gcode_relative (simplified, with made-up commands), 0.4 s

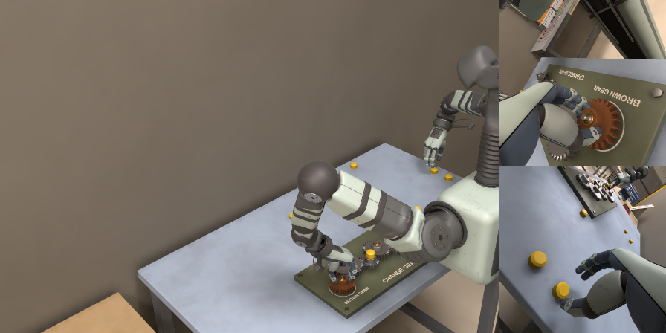R 501 -443 47, -1 0 -100, -11 99 0, 40, tips 12 13 104, 20 66 105, 5 66 105, -8 34 55. L 304 232 46, -2 -1 -100, 37 93 -2, 24, tips 13 -20 104, 20 -57 105, 5 -56 105, -8 -37 47. Base. Camera -586 1197 1209, 68 -52 -52, -63 -77 -6

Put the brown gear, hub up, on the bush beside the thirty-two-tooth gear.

T1 G91 G1 X-0.6 Y-0.6 Z-13.5 A0.0 B0.0 C0.0 S35.5
T1 M100 (thumb) 0.1 3.4 0.0
T1 M100 (index) 0.5 -3.3 0.0
T1 M100 (middle) 0.0 -2.8 0.0
T2 G91 G1 X-0.1 Y0.0 Z-0.1 A0.0 B0.0 C0.0 S9.7
T2 M100 (thumb) -1.0 10.4 4.5
T2 M100 (index) 0.6 -5.5 1.9
T2 M100 (middle) 0.2 -5.3 2.2
